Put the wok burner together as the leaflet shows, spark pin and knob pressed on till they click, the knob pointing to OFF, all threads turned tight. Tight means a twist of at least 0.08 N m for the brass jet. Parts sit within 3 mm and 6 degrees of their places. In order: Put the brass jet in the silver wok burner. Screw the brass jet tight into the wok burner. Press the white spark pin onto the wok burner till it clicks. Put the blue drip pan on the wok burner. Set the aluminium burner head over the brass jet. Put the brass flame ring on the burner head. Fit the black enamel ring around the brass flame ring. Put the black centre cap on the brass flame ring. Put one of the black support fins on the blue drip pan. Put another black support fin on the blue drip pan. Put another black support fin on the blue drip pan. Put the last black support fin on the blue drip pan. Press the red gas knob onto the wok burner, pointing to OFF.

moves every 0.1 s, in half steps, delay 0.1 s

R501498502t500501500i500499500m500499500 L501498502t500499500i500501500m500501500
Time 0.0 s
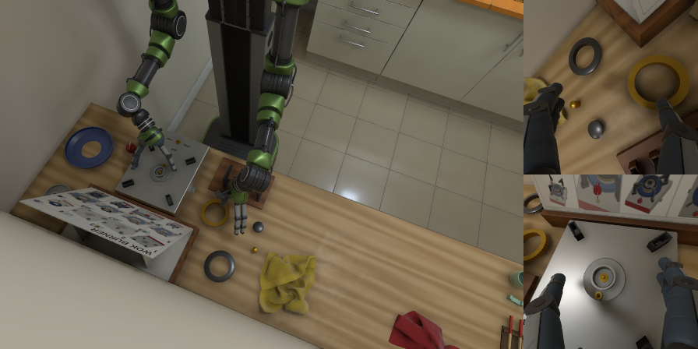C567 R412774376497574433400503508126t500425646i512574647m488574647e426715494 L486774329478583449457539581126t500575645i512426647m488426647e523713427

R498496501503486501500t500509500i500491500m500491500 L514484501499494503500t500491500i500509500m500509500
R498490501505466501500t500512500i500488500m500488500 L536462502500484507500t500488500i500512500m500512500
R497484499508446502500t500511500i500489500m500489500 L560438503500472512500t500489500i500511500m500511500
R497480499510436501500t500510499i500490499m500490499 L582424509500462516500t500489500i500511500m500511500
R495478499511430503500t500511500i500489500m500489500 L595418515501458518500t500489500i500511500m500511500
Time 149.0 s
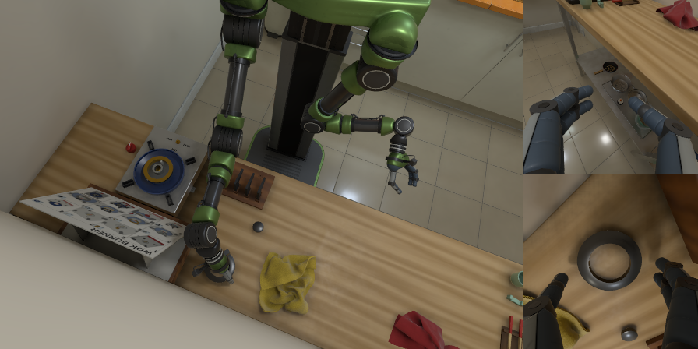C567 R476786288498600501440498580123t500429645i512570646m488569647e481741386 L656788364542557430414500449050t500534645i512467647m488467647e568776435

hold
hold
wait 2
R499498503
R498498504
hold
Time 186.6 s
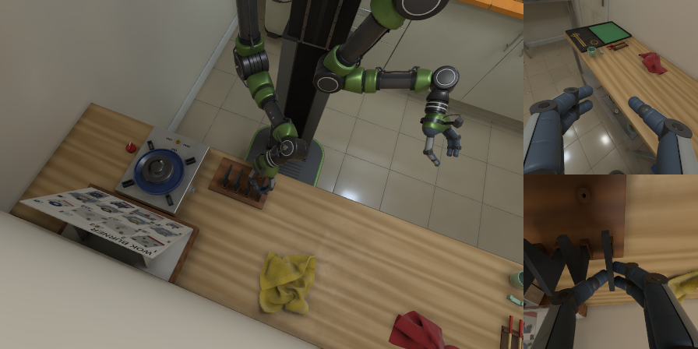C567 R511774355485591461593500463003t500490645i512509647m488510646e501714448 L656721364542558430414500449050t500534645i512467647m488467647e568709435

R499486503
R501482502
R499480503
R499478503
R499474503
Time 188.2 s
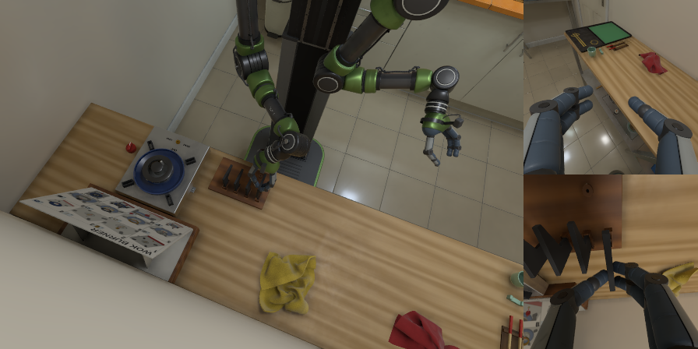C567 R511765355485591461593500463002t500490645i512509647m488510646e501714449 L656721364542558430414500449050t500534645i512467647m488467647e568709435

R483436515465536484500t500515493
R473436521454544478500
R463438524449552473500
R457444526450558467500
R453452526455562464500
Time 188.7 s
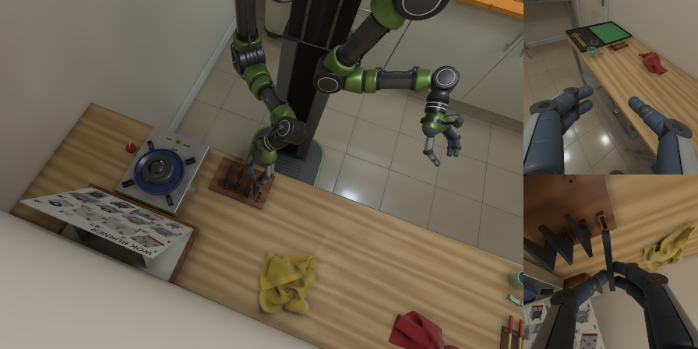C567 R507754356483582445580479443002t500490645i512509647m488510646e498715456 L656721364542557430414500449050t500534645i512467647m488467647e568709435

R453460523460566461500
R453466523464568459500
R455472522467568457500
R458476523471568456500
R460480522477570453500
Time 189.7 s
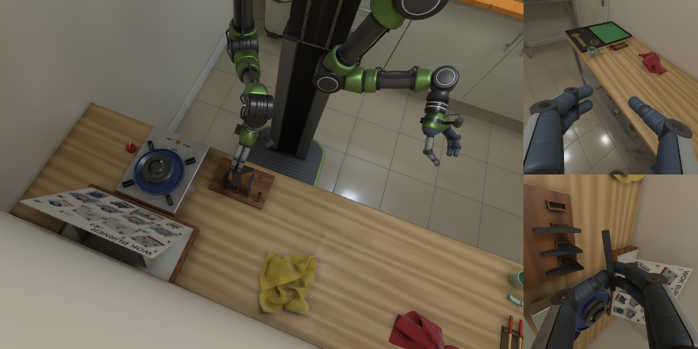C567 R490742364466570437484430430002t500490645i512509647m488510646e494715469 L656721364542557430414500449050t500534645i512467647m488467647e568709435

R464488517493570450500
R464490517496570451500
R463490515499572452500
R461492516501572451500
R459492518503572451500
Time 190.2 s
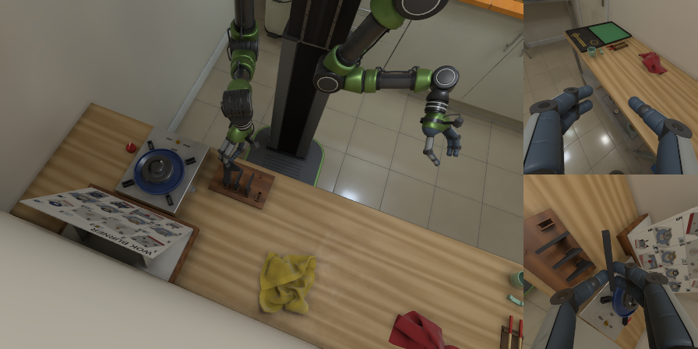C567 R482741367465580451433442454002t500490645i512509647m488510646e495715467 L656721364542557430414500449050t500534645i512467647m488467647e568709435

R457492519505570450500
R455494518509570453500
R453494519512570453500
R450496521514572454500
R446498523517572455500
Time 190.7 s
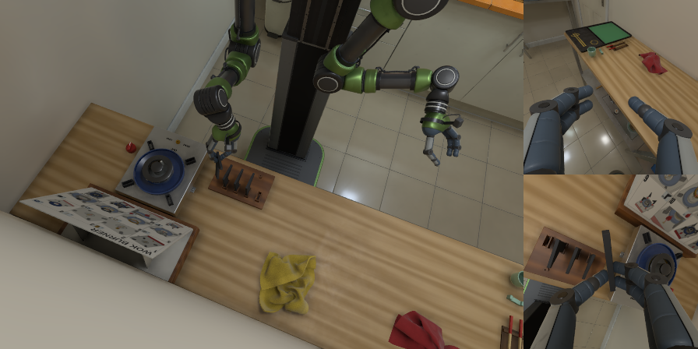C567 R474740371474592471404471493002t500490645i512509647m488510646e495715462 L656721364542557430414500449050t500534645i512467647m488467647e568709435

R442500523520572455500
R438502525524570458500t500514493i500485493m500487494
R433506529527570460500
R429508529530570461500
R425514531534570463500
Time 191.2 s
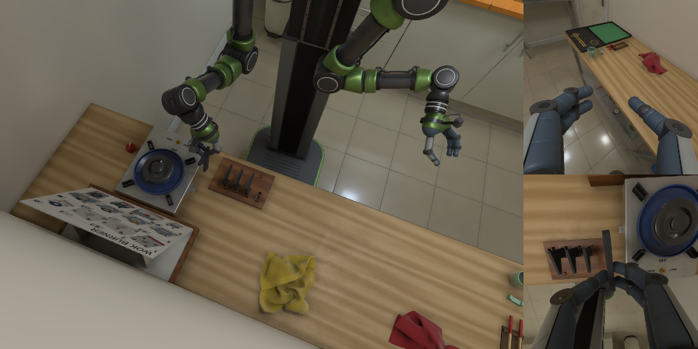C567 R463741376495600493408498538002t500490644i512509647m488510646e491715456 L656721364542557430414500449050t500534645i512467647m488467647e568709435

R424518532538568466500
R422526533543566467500
R425534531545562470500
R437540526542556473500
R450542521534550479500
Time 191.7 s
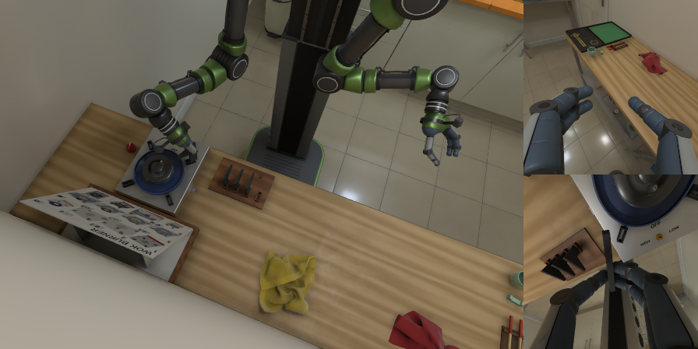C567 R448746382522596516435502576002t500490644i512509647m488510646e482713448 L656720364542557430414500449050t500534645i512467647m488467647e568709435

R469540514522538487500
R483536510511524496500
R494528506504514500500
R499520503
R501512502
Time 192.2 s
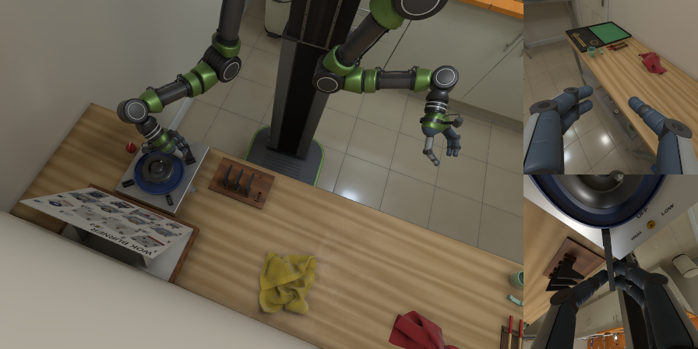C567 R442754385536590523456495589002t500490644i512509647m488510646e477712446 L656720364542557430414500449050t500534645i512467647m488467647e568709435

R501508502500502500500
hold
hold
hold
hold
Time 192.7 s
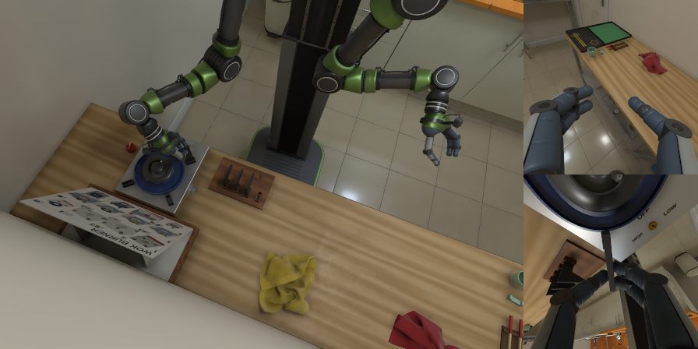C567 R442756385536590523457494590002t500490644i512509647m488510646e477712446 L656720364542557430414500449050t500534645i512467647m488467647e568709435

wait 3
R503498501
hold
hold
R503500501
R504504500501502502500
R504508500504502502500t500513494
R504510500504502502500
R504512500
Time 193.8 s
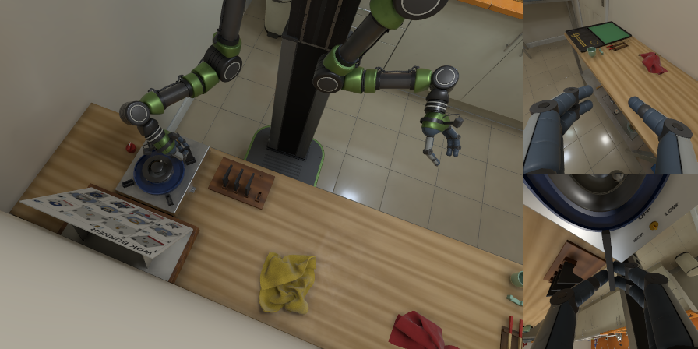C567 R442757384536590523458494590002t500490644i512509647m488510646e478712446 L656720364542557430414500449050t500534645i512467647m488467647e568709435

R503512501
R503514501
R501514502
R501514502
R501512502
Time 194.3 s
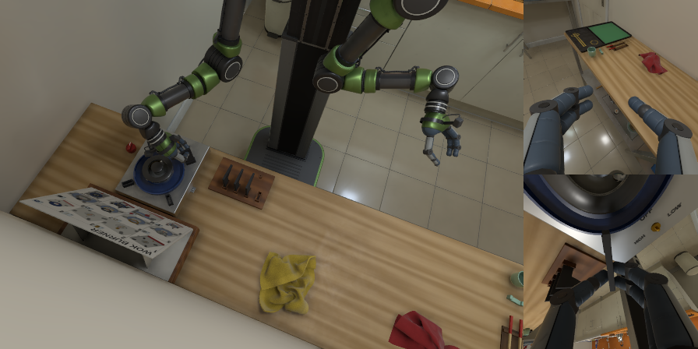C567 R442760384536590524458492591003t500490644i512509647m488510646e478712446 L656720364542557430414500449050t500534645i512467647m488467647e568709435

R503512501
R503512501
R503512501
R501510502
R502510503
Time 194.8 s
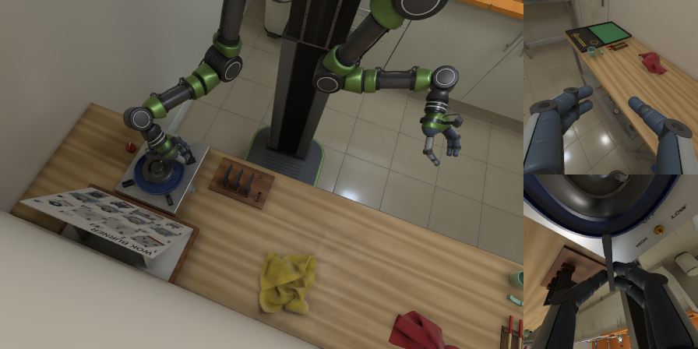C567 R442762384536590524458492591003t500490644i512509647m488510646e478712446 L656720364542557430414500449050t500534645i512467647m488467647e568709435

R502508503
hold
R501504502
hold
hold
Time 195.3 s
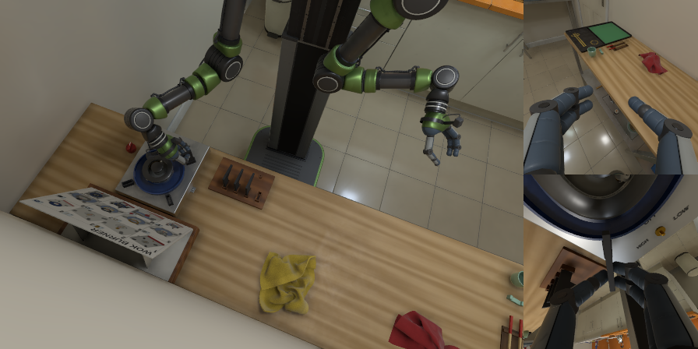C567 R443764384535590524458492591002t500490644i512509647m488510646e478712446 L656720364542557430414500449050t500534645i512467647m488467647e568709435

hold
R501498502
hold
hold
hold
R501498502
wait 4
R501500502t500507498i500492497m500493498
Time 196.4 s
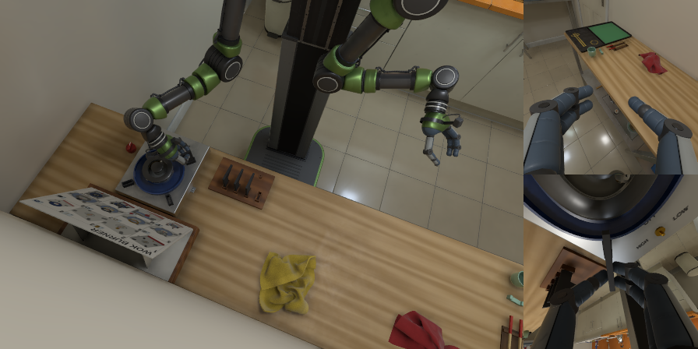C567 R442764384536590524458492591002t500490644i512509647m488510646e478712446 L656720364542557430414500449050t500534645i512467647m488467647e568709435

R504504502t500500501i500499500m500499500
R504506502t500498500i500502500m500502500
Rt500497500i500503500m500503500
Rt500497499i500504500m500504500
Rt500495500i500506500m500505500
hold
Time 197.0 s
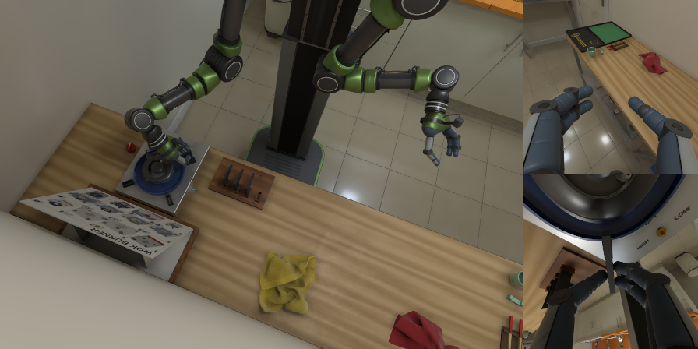C567 R443764384536590524458492591009t500487645i512512647m488513646e478712446 L656720364542557430414500449050t500534645i512467647m488467647e568709435

hold
hold
Rm500501500
hold
hold
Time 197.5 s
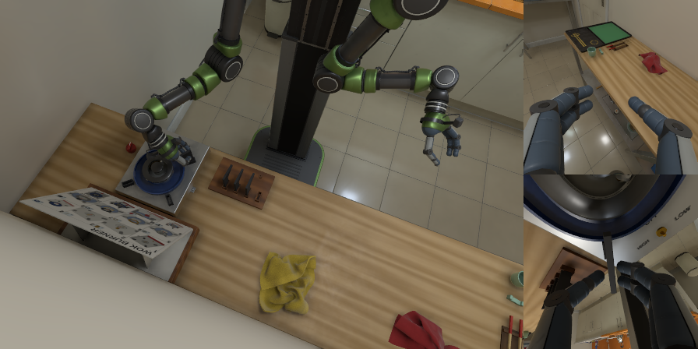C567 R443764384536590524458492591017t500483645i512517647m488516646e478712446 L656720364542557430414500449050t500534645i512467647m488467647e568709435

hold
hold
R497480499
R490450495
R489432490500494500500
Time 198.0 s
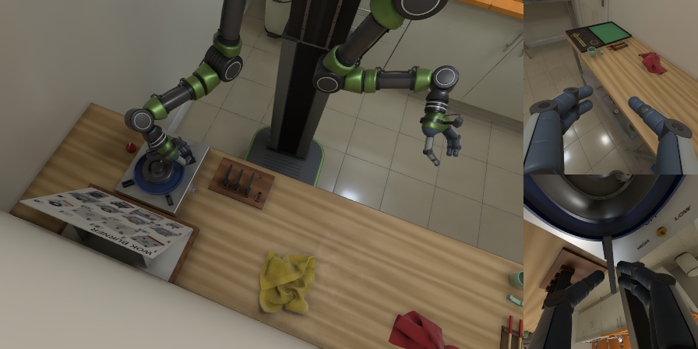C567 R443764384536590524458492591017t500483645i512517647m488517646e478712446 L656720364542557430414500449050t500534645i512467647m488467647e568709435

R497436488502482499500
R513452487497468499500
R533468485489454504500
R549480485478444513500
R564488482469436523500
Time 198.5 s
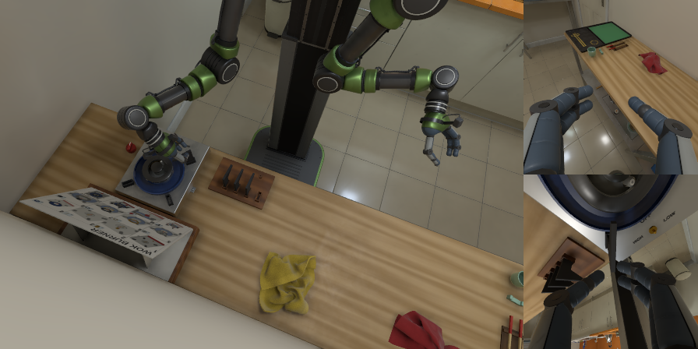C567 R443754382532591527446493584017t500483645i512517647m488517646e476711443 L656720364542557430414500449050t500534645i512467647m488467647e568709435

R571494483465432531500
R574496483463428536500
R570498484467426538500
R565500484471426541500
R560502487476424542500
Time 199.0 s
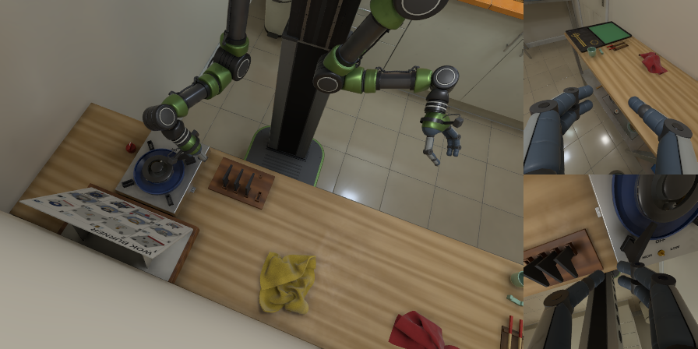C567 R455753378502599514415494553017t500483645i512517647m488517646e486714449 L656720364542557430414500449050t500534645i512467647m488467647e568709435

R557502489482424544500
R552502490486422543500
R549502492489422544500
R545504494494422544500
R544504495496422544500
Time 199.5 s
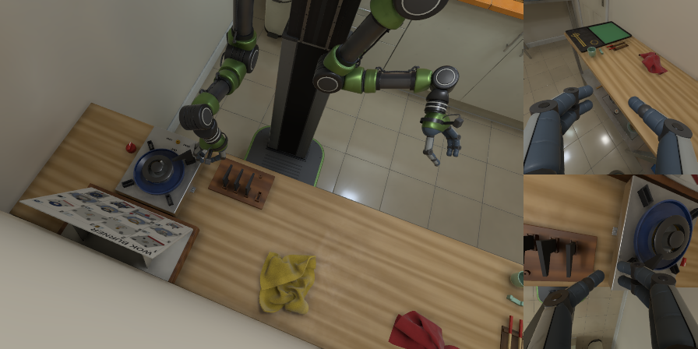C567 R465753375470595494405470506017t500482645i512517647m488517646e493715458 L656721364542557430414500449050t500534645i512467647m488467647e568709435

R541504494501420544500
R538506493503420545500
R536506494508420544500
R535506496511422545500
R535506496512422544500
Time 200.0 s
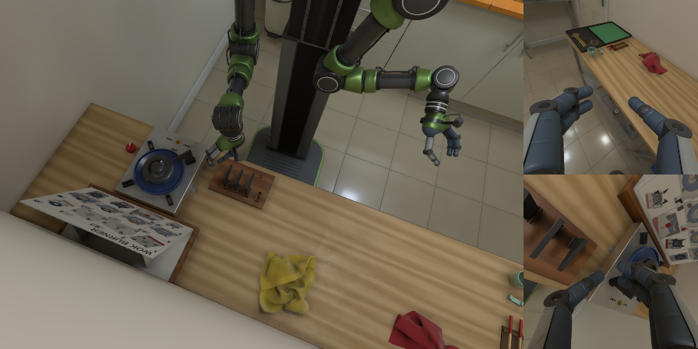C567 R472754372452583472428444459017t500482645i512517647m488517646e495715465 L656721364542557430414500449050t500534645i512467647m488467647e568709435

R535506496515422545500
R535506493518424545500
R534506494522424545500
R535506493524426544500
R535506493527426545500
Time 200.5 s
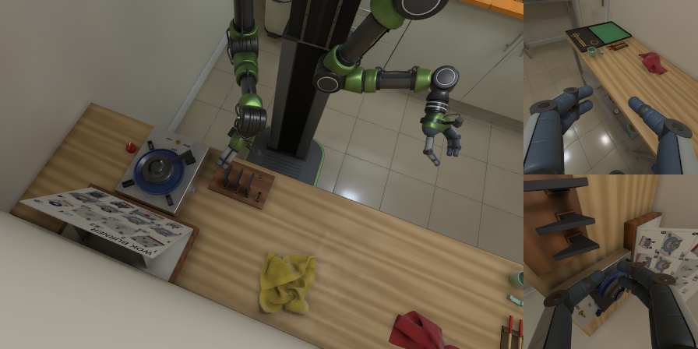C567 R479755371448571453479436426017t500482645i512517647m488517646e494715469 L656721364542557430414500449050t500534645i512467647m488467647e568709435

R539508491530426545500
R540508490532428546500
R545510489534430545500
R547512488537430546500
R553516487540432544500
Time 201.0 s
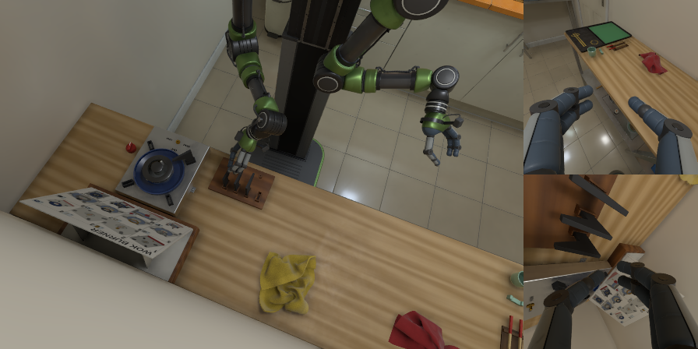C567 R486757368453567442536455419017t500482645i512517647m488517646e493715468 L656721364542557430414500449050t500534645i512467647m488467647e568709435

R558518484543434544500
R560522483541436541500
R556526485533436536500
R545528489523440526500
R531526493512446516500
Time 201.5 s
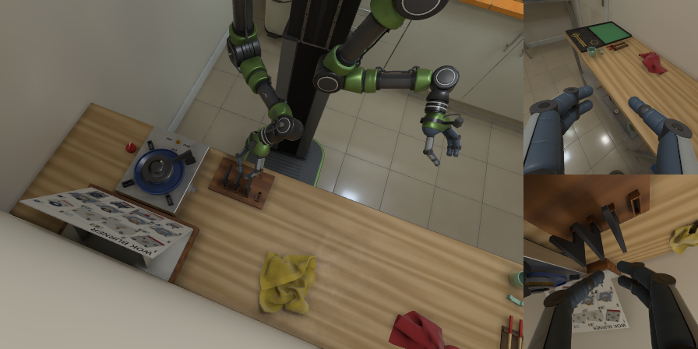C567 R498761365461570441578491438017t500482645i512517647m488517646e495715464 L656721364542557430414500449050t500534645i512467647m488467647e568709435

R520520498504458507500
R510514501499472503500
R505508501498484501500
hold
R501500502500496500500
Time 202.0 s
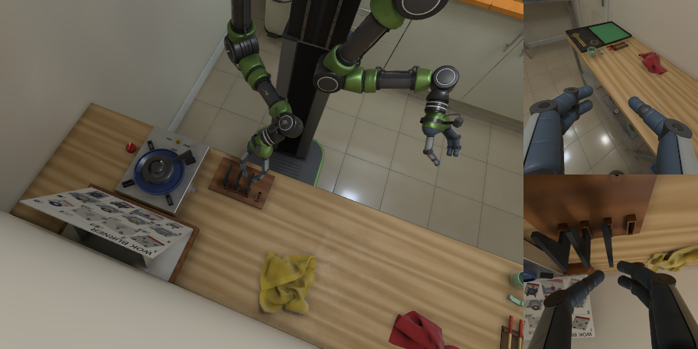C567 R502765363473571435592500461017t500482645i512517647m488517646e492715468 L656720364542557430414500449050t500534645i512467647m488467647e568709435

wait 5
R498500501
hold
hold
hold
R495514496
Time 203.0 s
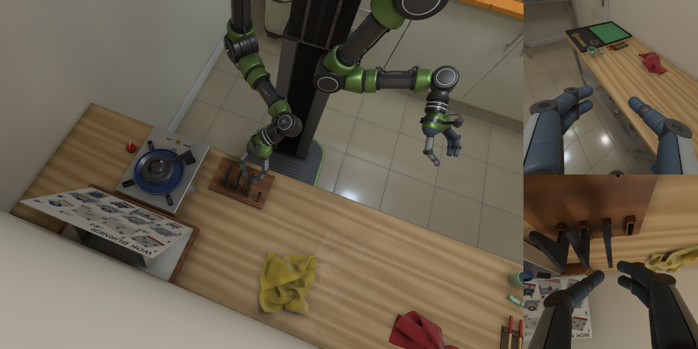C567 R502765363474571435593500463017t500482645i512517647m488517646e492715468 L656721364542557430414500449050t500534645i512467647m488467647e568709435

R493528488
R491542482
R490548480
R492544484
R495534487
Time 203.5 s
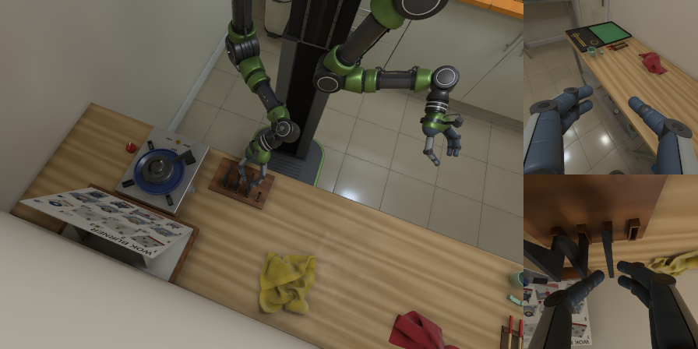C567 R501771361474571435593500463017t500482645i512517647m488517646e493715466 L656721364542557430414500449050t500534645i512467647m488467647e568709435

R496522493
hold
R498506501
hold
hold
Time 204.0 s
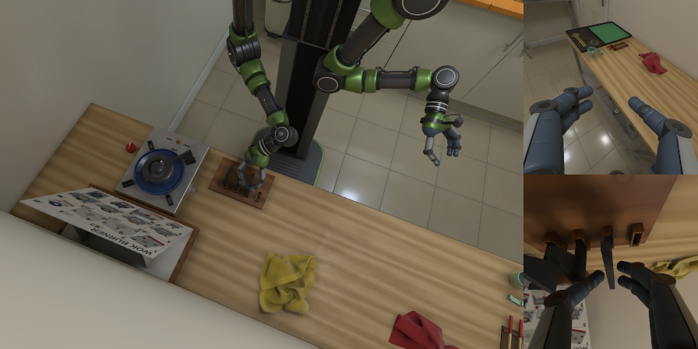C567 R500775359474571435593500463017t500482645i512517647m488517646e494715464 L656721364542557430414500449050t500534645i512467647m488467647e568709435

hold
Rt500504500i500495499m500496500
Ri500494500m500495500
Rt500504500
Rt500504500i500495500m500495500
Rt500504500i500494500m500495500
Rt500504500i500494500m500495500
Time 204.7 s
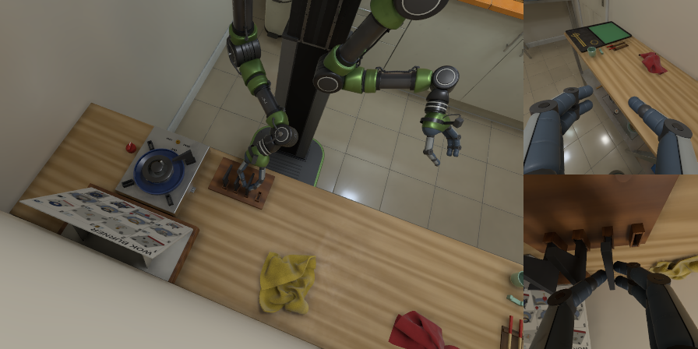C567 R500775359474571435593500463008t500487645i512512647m488512646e494715464 L656721364542557430414500449050t500534645i512467647m488467647e568709435

Rt500501500i500499500m500499500
Rt500506497i500495497m500496498
Rt500513494i500490495m500491496
Rt500517491i500486493m500487494
hold
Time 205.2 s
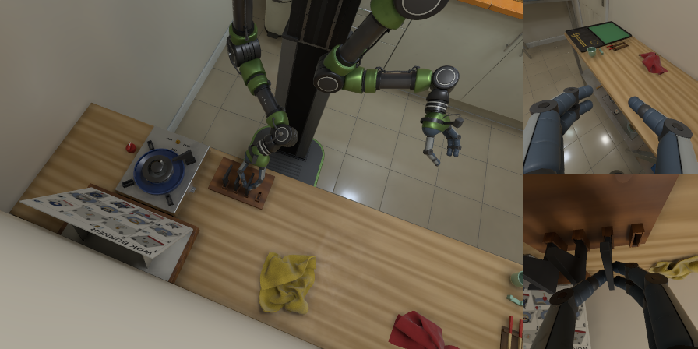C567 R500776359474571435593500463003t500489645i512510647m488510647e494715464 L656721364542557430414500449050t500534645i512467647m488467647e568709435

Ri500486494
Rt500515493
R501494502
R501490502
R501486502
R499482503
R499478503
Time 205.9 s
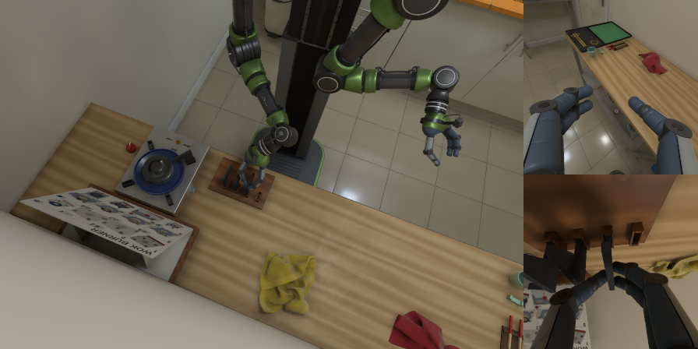C567 R500775359474571435593500463003t500490644i512509647m488509646e494715464 L656721364542557430414500449050t500534645i512467647m488467647e568709435

R499476503
R499474503
R499472503
R499470503
R501472502
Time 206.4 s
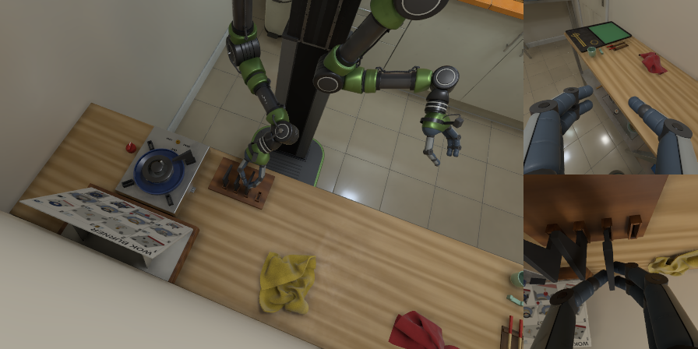C567 R500770359474571435593500463003t500490644i512509647m488510646e494715465 L656721364542557430414500449050t500534645i512467647m488467647e568709435

hold
R501488502
hold
hold
hold
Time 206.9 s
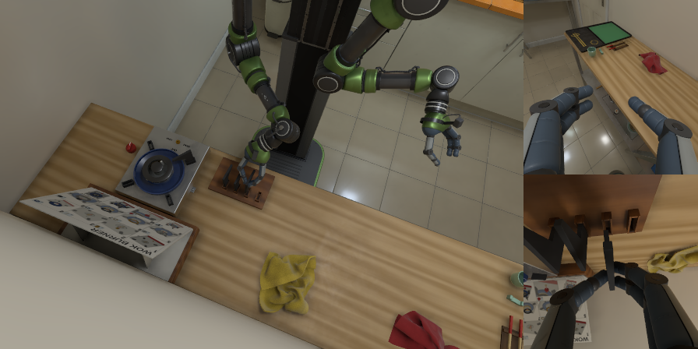C567 R500767359474571435593500463003t500490644i512509647m488510646e494715466 L656721364542557430414500449050t500534645i512467647m488467647e568709435

R493472488500492500500
R481446472499486498500
R458424450497476499500
R436418436497468499500
R410424433497464499500
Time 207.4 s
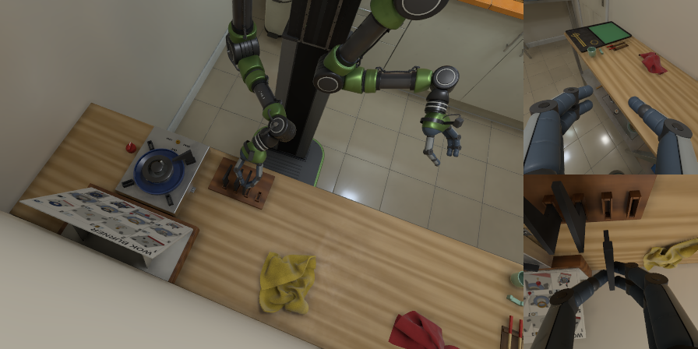C567 R497760354480571433596499471003t500490644i512509647m488510646e494715466 L656721364542557430414500449050t500534645i512467647m488467647e568709435

R391434435499460498500
R374448445499460498500
R364460456497460499500
R357472467497460499500
R353482476496460500500
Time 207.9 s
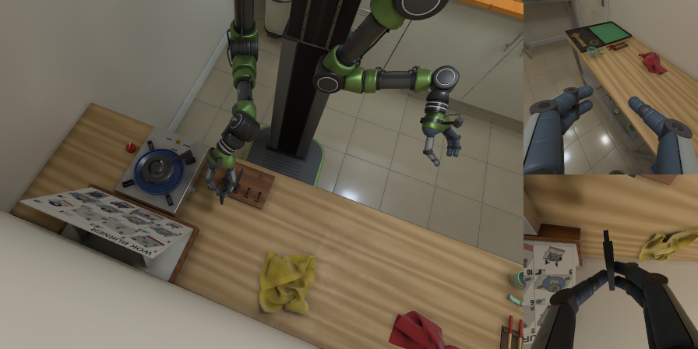C567 R475749342500571430600497497003t500490644i512509647m488510646e495715467 L656721364542557430414500449050t500534645i512467647m488467647e568709435

R349490486498460501500
R348500496498460501500
R348506507497462499500
R351514520497462499500
R360520535497464502500t500514494i500485493m500487494
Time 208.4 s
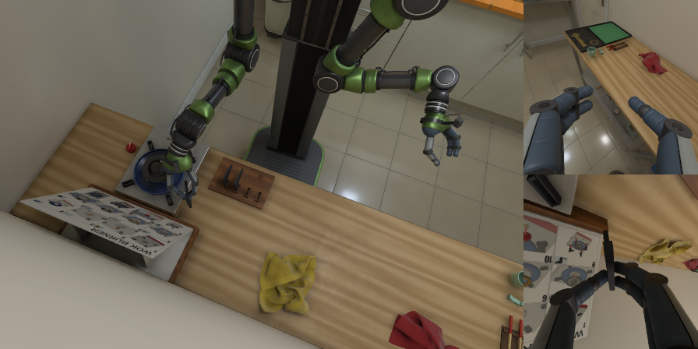C567 R447749339520571432597496525002t500490644i512509647m488510646e493715459 L656721364542557430414500449050t500534645i512467647m488467647e568709435

R377524544497466502500
R413528541498474501500
R448530529498482501500
R478526518
R492520510
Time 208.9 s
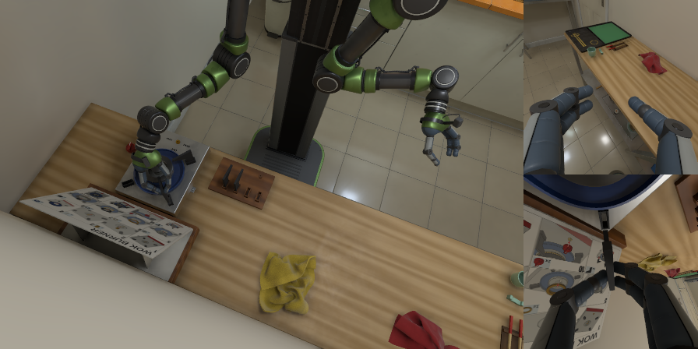C567 R427755346533570436590496543003t500490645i512509647m488509646e485714451 L656720364542557430414500449050t500534645i512467647m488467647e568709435

R497512507
hold
R500502504
hold
hold
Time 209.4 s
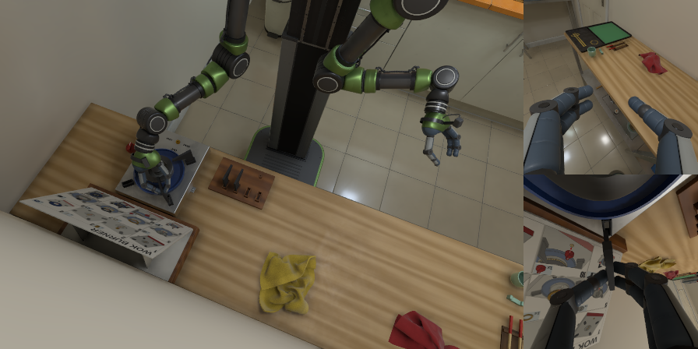C567 R426757347533570437590497544003t500490645i512509647m488509646e484714451 L656720364542557430414500449050t500534645i512467647m488467647e568709435

R501498502
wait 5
R504496502500498500500
hold
hold
R501496502500500500500
hold
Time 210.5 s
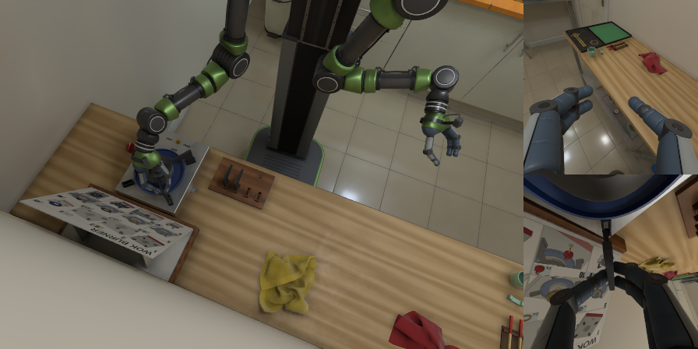C567 R426757347534570437590496544003t500490645i512509647m488509646e484714451 L656720364542557430414500449050t500534645i512467647m488467647e568709435

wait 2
R503500501
R504504502504502500500
R505508501506504499500
R504510502
R503512501
R501514502
